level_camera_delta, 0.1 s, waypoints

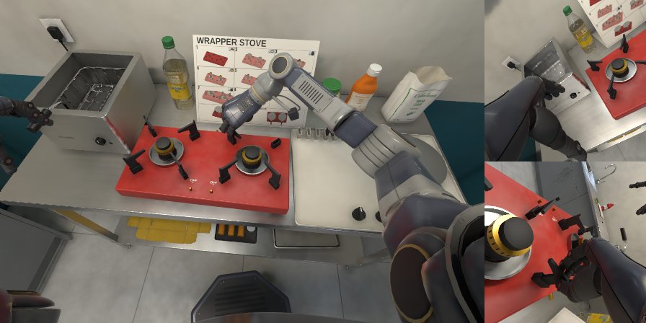R -33 537 465, -32 91 25, -75 -8 -66, 5, tips 15 36 124, 24 57 125, 6 57 125, -10 43 56, -22 42 51. L -424 353 270, 0 100 0, -8 0 -100, 96, tips 15 12 123, 21 -106 124, 4 -106 125, -13 -107 122, -28 -104 102. Base. Head -7 57. Camera 665, 0 84 54, 100 0 0

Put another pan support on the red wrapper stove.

R500499500500500500508t500497500i500504500m500504500r500497505l500498505 L501500500500499501500 B500501500 E501498
